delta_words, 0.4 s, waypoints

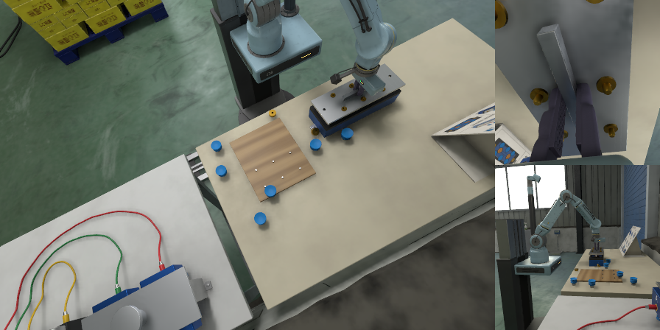R 270 723 553, 1 100 -1, -44 1 90, 11. Base. Camera 837, -14 92 37, 99 15 0

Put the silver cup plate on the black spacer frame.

R down 15 tipaway 0 close 11 B500500500
